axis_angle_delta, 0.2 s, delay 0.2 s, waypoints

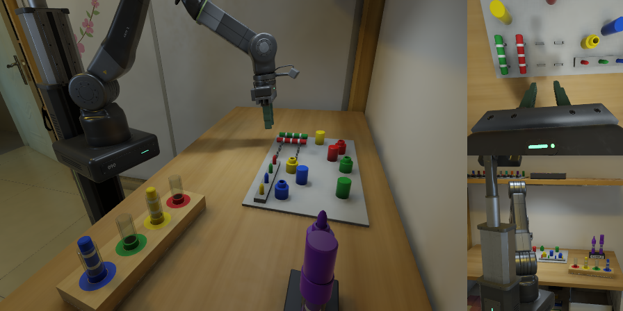R 562 272 103, 12 -1 -99, 34 -94 5, 34. Base. Camera 934 -409 370, -55 71 -44, 81 59 -5

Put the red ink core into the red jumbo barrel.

position: -0.2 6.1 -2.7; rotation: 0.63 -0.69 -0.35 6.6
base: 0.0 0.1 0.0
